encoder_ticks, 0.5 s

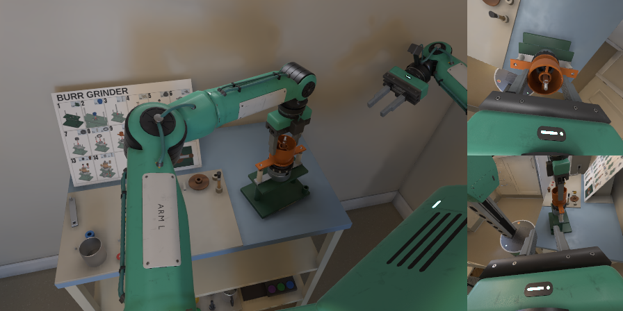R joints 92 47 -84 53 -31 107 -92, 665 -347 303, -31 82 -47, 93 36 1, 36. L joints 107 2 -103 69 110 -84 -96, 642 -79 218, 1 0 -100, 34 -94 0, 67. Torso joints 587. Base. Camera 26 197 841, 69 -15 -71, -18 -98 3
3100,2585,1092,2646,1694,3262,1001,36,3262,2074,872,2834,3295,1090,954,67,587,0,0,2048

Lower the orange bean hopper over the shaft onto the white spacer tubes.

3100,2585,1092,2647,1694,3262,1002,36,3251,2076,869,2838,3286,1098,957,57,587,0,0,2048
